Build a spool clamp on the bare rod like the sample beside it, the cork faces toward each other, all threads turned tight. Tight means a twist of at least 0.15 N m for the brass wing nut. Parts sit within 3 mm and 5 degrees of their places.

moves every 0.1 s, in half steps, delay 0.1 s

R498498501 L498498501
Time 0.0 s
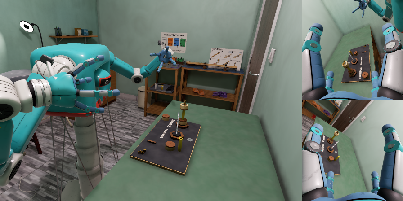C521 R466534362573507568568501427126t500427623i572500623m500572623r428500623e394589347 L519535503480506402406469517126t500573623i573500623m500427623r427500623e476578573

B501500495
B505500483
B511500466
R499498498 L502498496 B515499450
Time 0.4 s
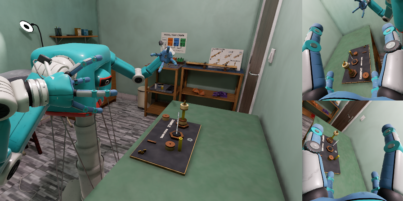C521 R465533360575507566566501425126t500427623i572500623m500572623r428500623e393589347 L521534501477506403407470520126t500573623i573500623m500427623r427500623e479578572

B518498438
R497498499 B521497433
L499498498 B522495435
B521494441
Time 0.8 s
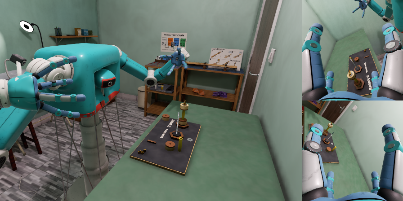C521 R450533352586507551551501414126t500427623i572500623m500572623r428500623e378589352 L533534479459506409412470537126t500573623i573500623m500427623r427500623e503578558

B519492453
L498496504 B515491468
R502498499 B510490486
L498496505 B505489497
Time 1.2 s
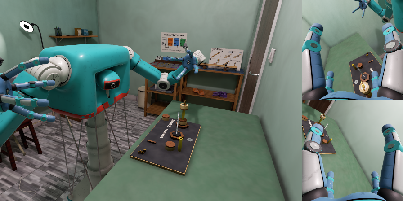C521 R439534347593507536536501407126t500427623i572500623m500572623r428500623e366589360 L540535459445506417420469551126t500573623i573500623m500427623r427500623e525578540

R497496502 L494496506
hold
hold
hold
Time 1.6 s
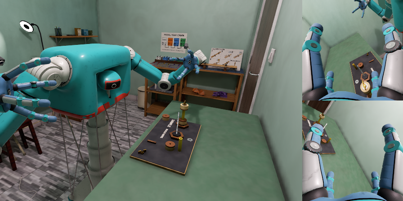C521 R440534347593507536536501407126t500427623i572500623m500572623r428500623e367589360 L541535459445506417419469551126t500573623i573500623m500427623r427500623e527578540

hold
Rt500507500i494500500m500494500r506500500 L496512505513496511500t500493500i493500500m500507500r507500500 B500500500
Rt500512500i488500500m500488500r512500500 L489528509528492525500t500488500i488500500m500512500r512500500
Rt500511500i489500500m500489500r511500500 L485546513541488536500t500489500i488500500m500512500r512500500
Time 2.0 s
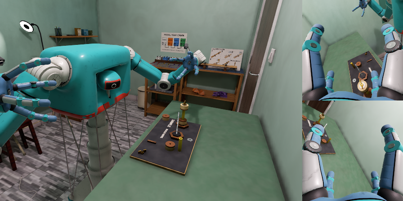C521 R440534347593507537537501407124t500431624i569500624m500569624r431500624e367589360 L540537460447509416420462547124t500569624i569500624m500431624r431500624e527578541

Rt500509499i490500499m500490499r510500499 L482554517550484543500t500491500i489500500m500511500r511500500
Rt500506500i490500500m500490500r510500500 L480560518554480547500t500494500i489500500m500511500r511500500
Rt500505500i489500500m500489500r511500500 L482560517554476550500t500495500i489500500m500511500r511500500
Rt500505500i488500500m500488500r512500500 L482560517553472548500t500495500i489500500m500511500r511500500
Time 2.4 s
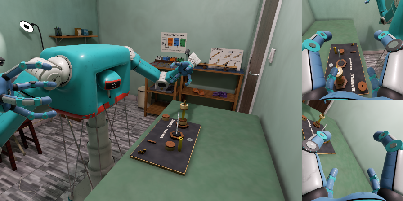C521 R440533347593507537537501407099t500443623i555500623m500555623r445500623e367589360 L537549463452524416435426516098t500557624i554500624m500446624r446500624e524579552

Rt500506500i496500500m500496500r504500500 L481558515550470548500t500494500i496500500m500504500r504500500
Rt500507500i496500500m500496500r504500500 L479558516548468549500t500492500i496500500m500504500r504500500
Rt500508500i497500500m500497500r503500500 L482560517548464549500t500492500i497500500m500503500r503500500
Rt500503500i489500499m500489499r511500499 L482558517547462547500t500497500i488500499m500512499r512500499
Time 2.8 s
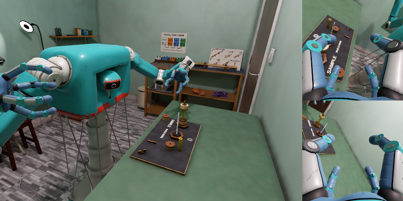C521 R440534347593507537537501407084t500450623i548500623m500548623r452500623e367589360 L533563467460539417466410473083t500549624i547500623m500453623r453500623e521577564

Rt500499500i498500500m500498500r502500500 L480558518544460546500t500501500i498500500m500502500r502500500
Rt500502500i495500500m500495500r505500500 L479560516542456545500t500499499i496500499m500504499r504500499
Ri503500500m500503500r497500500 L481560515541454544500t500497500i504500500m500496500r496500500
L481558515540452542500t500497500e485492527
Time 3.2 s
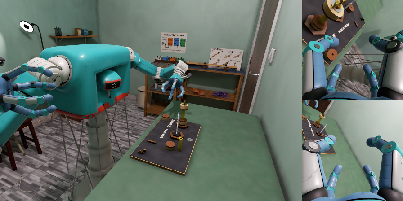C521 R440533347593507537537501407075t500453623i542500623m500542623r458500623e367589360 L530577470469554422510420441075t500547623i541500623m500459623r459500623e517574573

L483556514537452541500
L485546513529458534500
L490532510520468523500
L494516506511484512500
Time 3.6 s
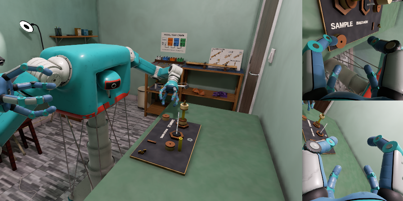C521 R440534347593507537537501407076t500455623i544500623m500544623r456500623e367589360 L527589473477565428549444434076t500545623i544500623m500456623r456500623e515572578

hold
hold
hold
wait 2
R498496501 L499496498
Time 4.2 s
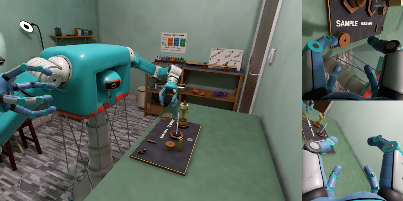C521 R440534347593507537537501407076t500455623i544500623m500544623r456500623e367589360 L527590474478567429554448434076t500545623i545500623m500455623r455500623e514572578

L499494498
hold
hold
L500498500500498500500
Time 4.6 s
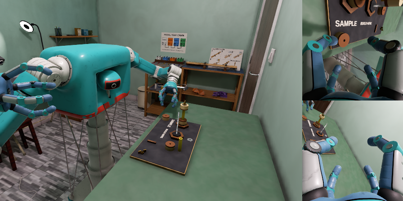C521 R440533347593507537537501407076t500455623i544500623m500544623r456500623e367589360 L526590473478567429554448434076t500545623i545500623m500455623r455500623e515572578

hold
L497508490
L495526471499498498500
L492540454
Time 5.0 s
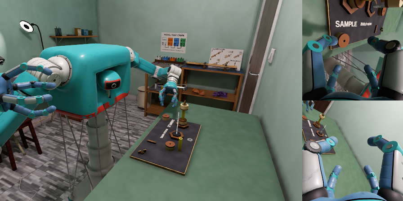C521 R440533347593507537537501407076t500455623i544500623m500544623r456500623e367589360 L526590473479567429554448434076t500545623i545500623m500455623r455500623e515572578

L489544451500498500500
L490538458
L490528471
L495518482
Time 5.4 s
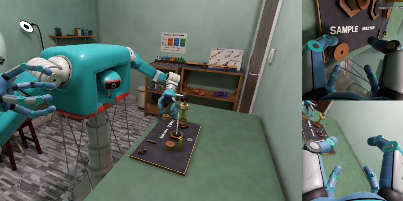C521 R440533347593507537537501407076t500455623i544500623m500544623r456500623e367589360 L524599463480567428555447435076t500545623i545500623m500455623r455500623e516579570

hold
hold
hold
hold
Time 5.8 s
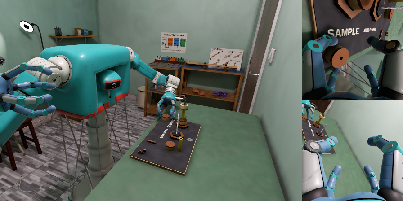C521 R440533347593507537537501407076t500455623i544500623m500544623r456500623e367589360 L524602461480567428555447435076t500545623i545500623m500455623r455500623e515581568

Lt500496500i496500500m500504500r504500500
L500496500t500488500i488500500m500512500r512500500
L500494500t500488500i488500500m500512500r512500500
Lt500488500i488500500m500512500r512500500
